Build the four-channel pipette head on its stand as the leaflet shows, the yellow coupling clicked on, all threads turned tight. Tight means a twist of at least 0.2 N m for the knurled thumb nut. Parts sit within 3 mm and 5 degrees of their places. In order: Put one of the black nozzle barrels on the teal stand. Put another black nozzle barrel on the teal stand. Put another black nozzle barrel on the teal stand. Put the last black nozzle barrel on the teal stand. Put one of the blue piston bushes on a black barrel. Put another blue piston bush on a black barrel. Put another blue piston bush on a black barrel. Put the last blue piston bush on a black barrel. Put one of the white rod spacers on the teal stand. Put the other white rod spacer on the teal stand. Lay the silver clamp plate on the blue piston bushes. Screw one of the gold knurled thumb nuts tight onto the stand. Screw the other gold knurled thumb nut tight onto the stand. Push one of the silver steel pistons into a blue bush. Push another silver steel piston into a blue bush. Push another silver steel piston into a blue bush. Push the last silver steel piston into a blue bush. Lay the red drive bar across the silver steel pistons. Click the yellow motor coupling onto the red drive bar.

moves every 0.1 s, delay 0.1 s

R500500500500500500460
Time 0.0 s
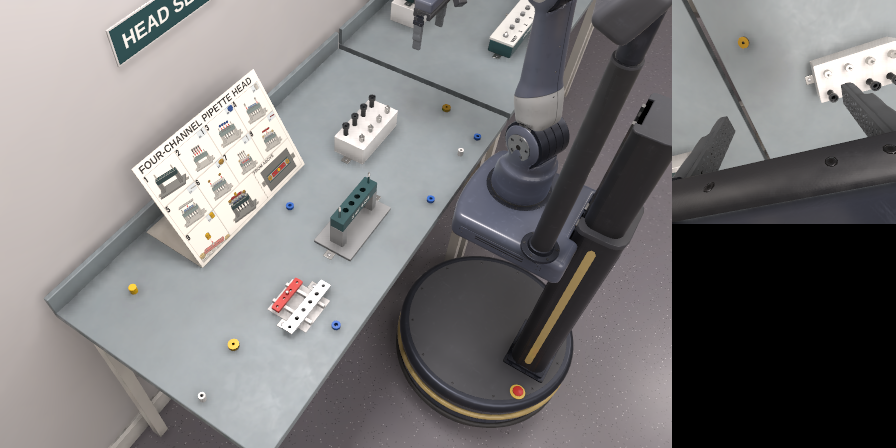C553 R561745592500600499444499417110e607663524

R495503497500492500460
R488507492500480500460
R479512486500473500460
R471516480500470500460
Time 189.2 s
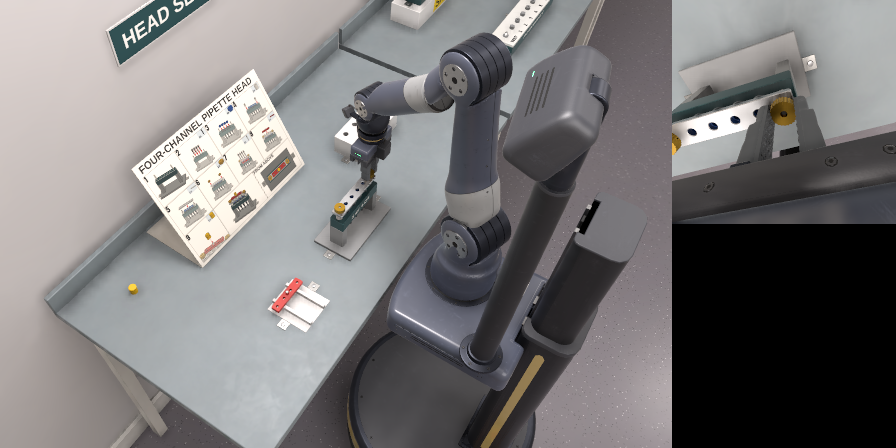C553 R522782504500600500557500582023e559664458

hold
R500500501501499500511
hold
hold
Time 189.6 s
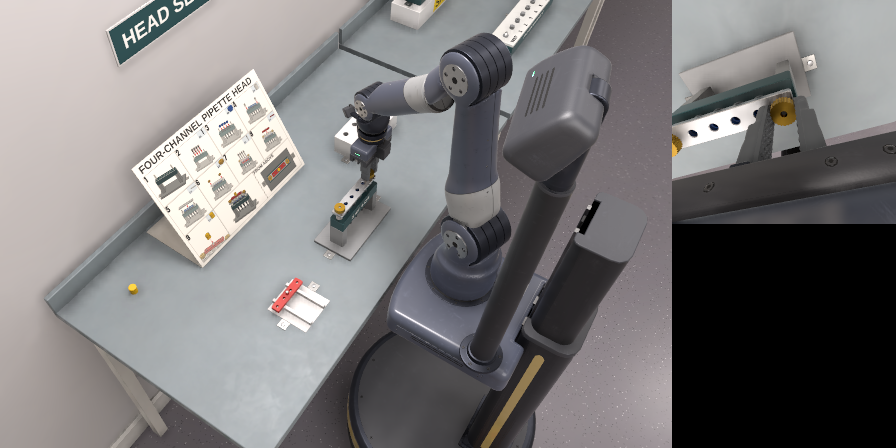C553 R522782505500600500558500582028e559664458

R500500499500500500500
R500500499500495500500
R501499500500474500500
R501499500500454500500
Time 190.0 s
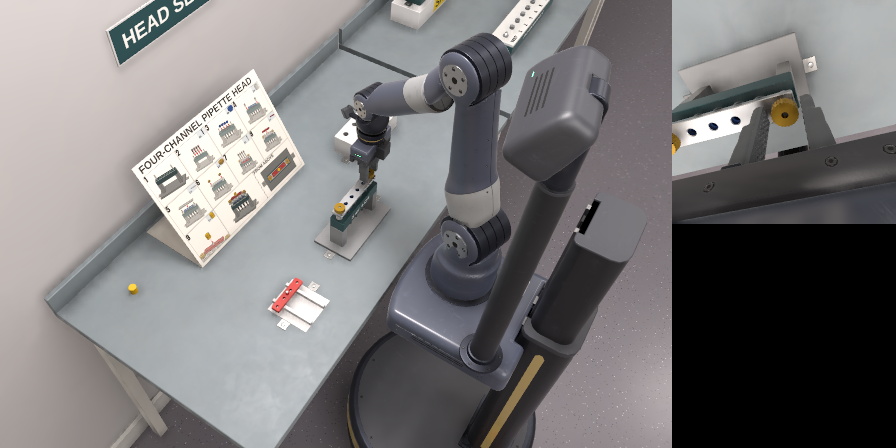C553 R522782504500600500551500586034e559664458

R501500500500447500500
R500500500500446500500
R500500500500445499500
R500500500500444499500
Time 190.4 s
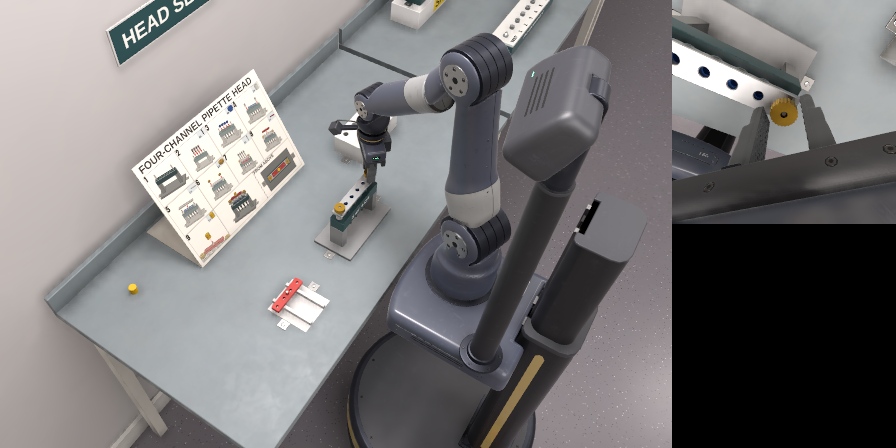C553 R522782505500600500473500596034e560664457

R501500500499445500500
R501499500499445500500
R500499500500445500500
R500500500500445500500
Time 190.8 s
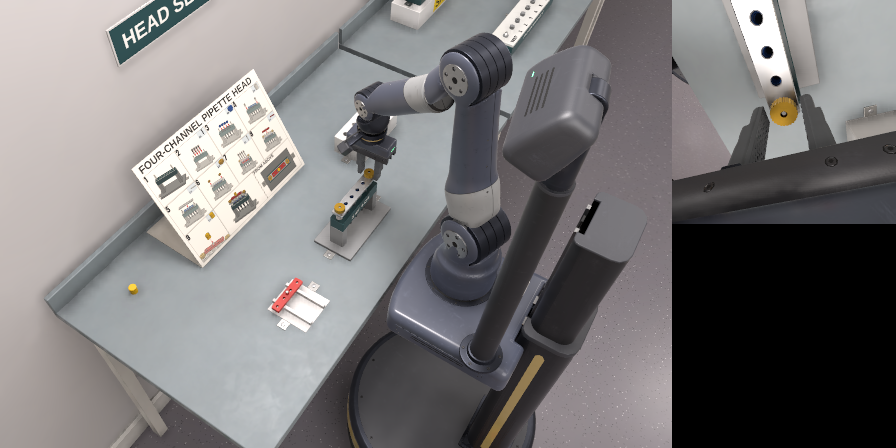C553 R522782505500600500410500545034e559664458

R501500500500444500500
R501500500500445499500
R500500500500445499500
R500500500500445500500
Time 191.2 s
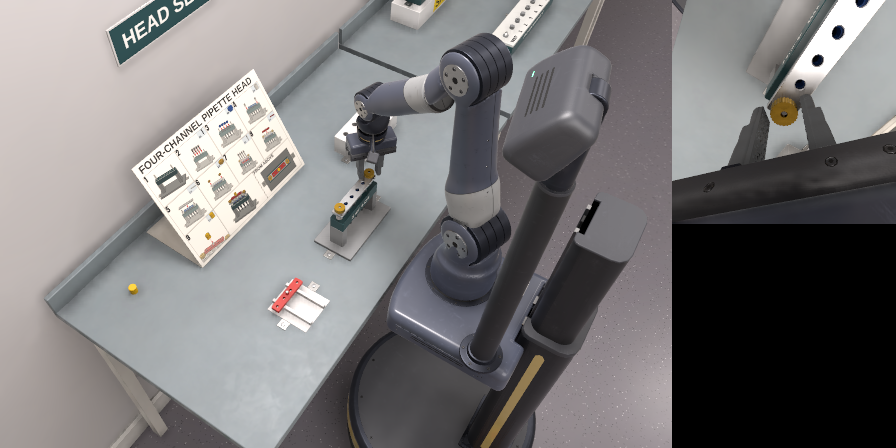C553 R522782504500600500407500463034e560664457

R501500500500444500500
R501499500500444500500
R500499500500445499500
R500500500500445499500
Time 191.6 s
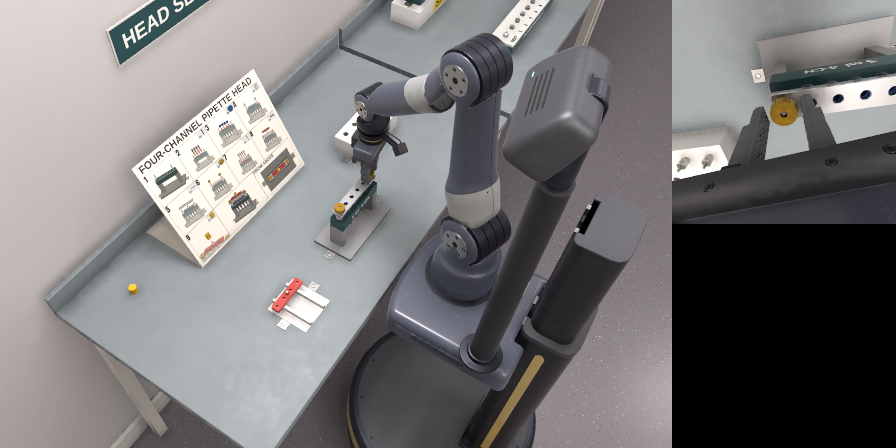C553 R522782505500600500465500406034e560664457

R500500500499445500500
R501500500499445500500
R501500500500444500500
R500500500500449500500
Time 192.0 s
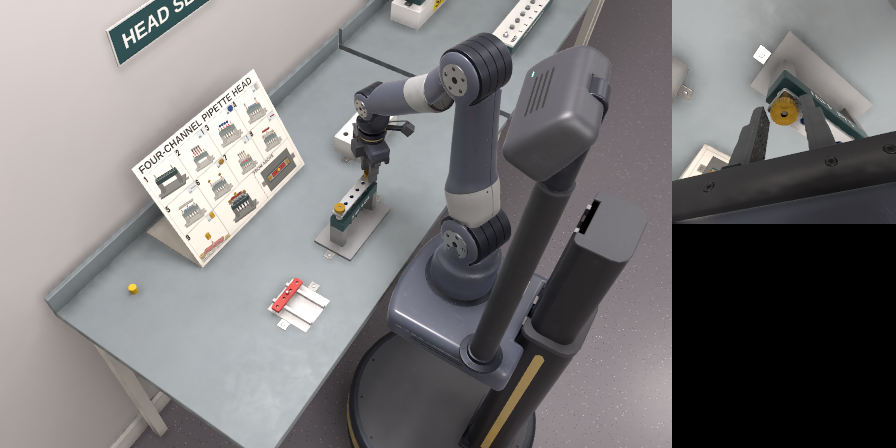C553 R522782505500600500546500411034e559664458

R500499500500470500500
hold
hold
R501500500500500500466
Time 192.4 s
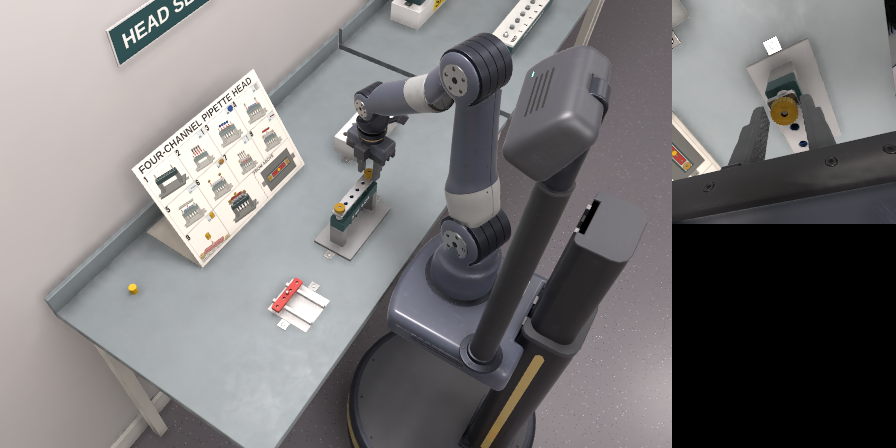C553 R522782504500600500575500434034e559664458

hold
hold
R500500500
R500500500500506500500
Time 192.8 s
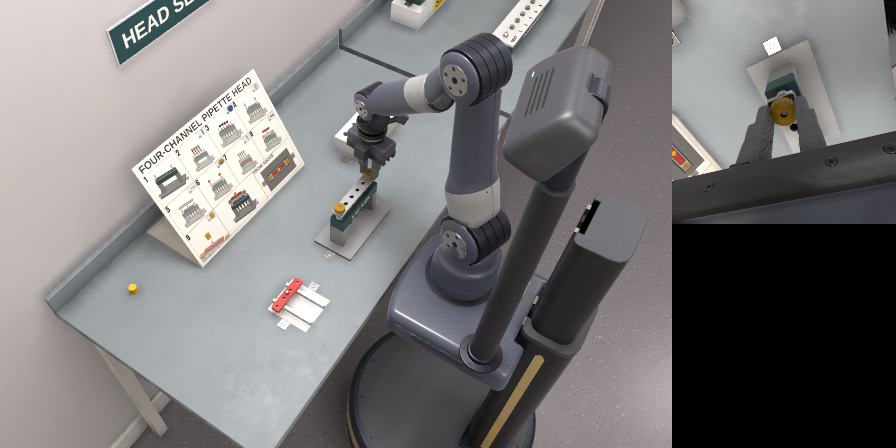C553 R522782504500600500575500434024e560664458

R500500500500526500500
R500500500501545500500
R500500500501554500500
R500500500500556501500
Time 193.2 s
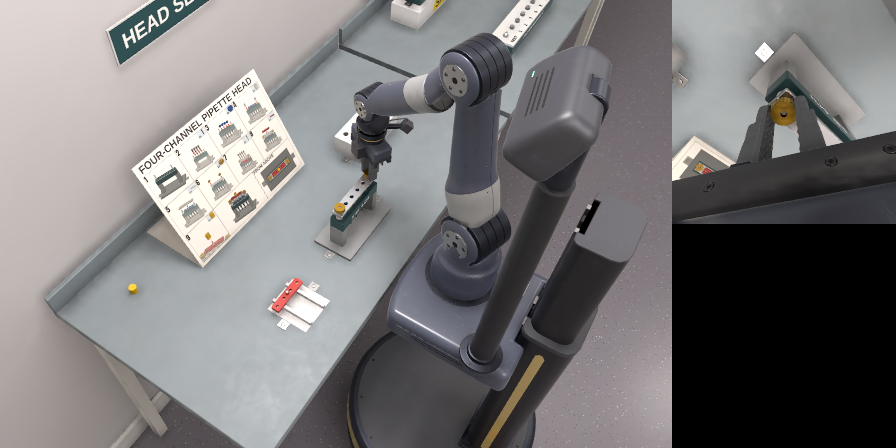C553 R522782504500600500538500408023e559664458

R500500500500556501500
R500500500500556500500
R500500500500555500500
R500500500501556500500
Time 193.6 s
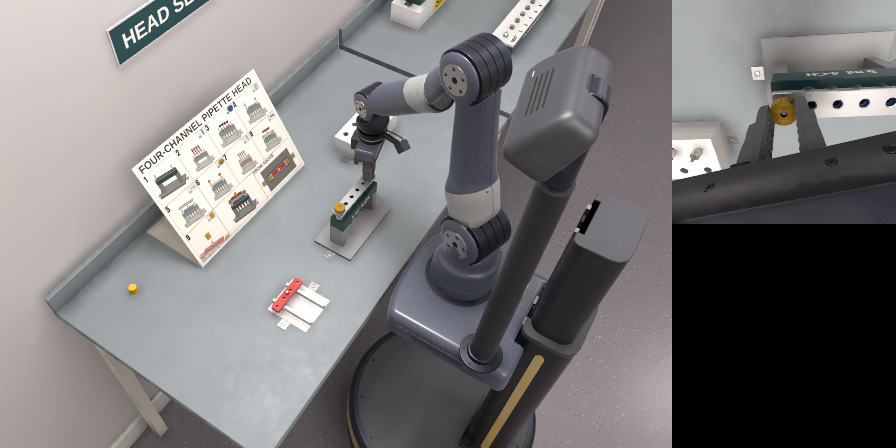C553 R522782505500600500456500410023e559664458

R500500500501555500500
R500500500501555501500
R500500500500556501500
R500500500500555500500
